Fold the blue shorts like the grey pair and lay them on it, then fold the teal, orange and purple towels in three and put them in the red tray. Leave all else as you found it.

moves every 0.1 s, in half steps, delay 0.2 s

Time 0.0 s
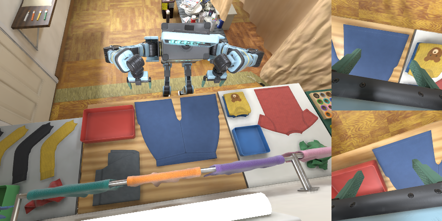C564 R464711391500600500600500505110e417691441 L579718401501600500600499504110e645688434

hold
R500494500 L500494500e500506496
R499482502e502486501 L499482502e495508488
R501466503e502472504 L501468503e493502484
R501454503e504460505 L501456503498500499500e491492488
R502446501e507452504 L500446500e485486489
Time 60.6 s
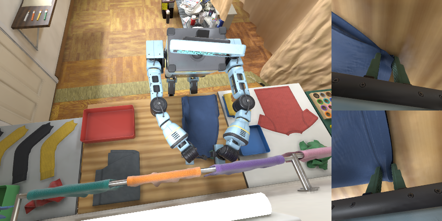C564 R542764296514598515503515401018e492701352 L578763296486598515499515401025e618703358

R500502504 L500502504501500498495
R500502504 L500502504503500499500
R498502503502500501490 L500502504503500499495
R500502504502498501490 L500502504
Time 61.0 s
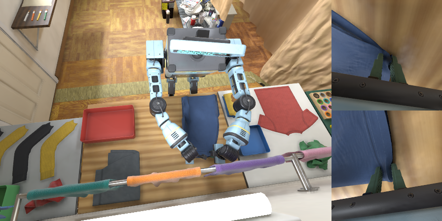C564 R542764297514598516503516401022e491701352 L577763297486598516499516401017e619703358

R500502504502498501491 L501502505500500500493
R498502503500500500494 L501502505500500500493
R500502504500500500495
L503506502
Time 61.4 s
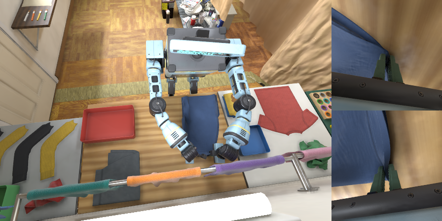C564 R542763298514598517503517402007e491701352 L577762298486598516499516401008e619703358

hold
hold
R498502499 L502506501
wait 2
R500494500 L502498501
R499486502 L502490504
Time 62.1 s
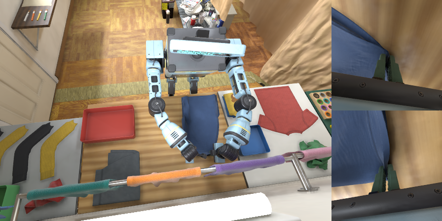C564 R542763298514597517504517402007e490701351 L577762299486598516499516401008e620703358

R498474503497500501500 L502478504498498499500
R498464503496498500500 L501466505496498500500
R499456506496498500500 L502458508496498500490
R498452511495498501500 L502456513496496500500
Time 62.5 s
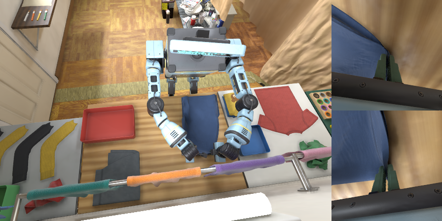C564 R542760299514598516504516401006e488700351 L577759299486598515499516401006e622702359

R499454513495498501500e471468502 L501454514496496500500
R497454512496500500500e472466500 L500456516496498500500e528472507
R497458517496500500500 L499458518496498500500
R496458519496498500500 L500458521496496500500
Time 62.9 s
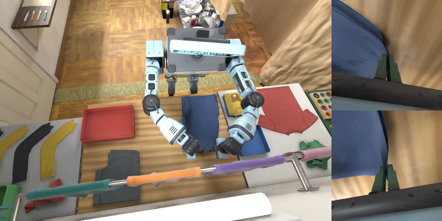C564 R542750301513598512505512401006e483694351 L577750302485598511502512401005e629698360

R499460522496498500500 L499460525496496500500
R498460524495500501500 L500460528496498500500
R497462529493500500500 L498460531494498499500
R495464532494498499500 L497462533494498499500
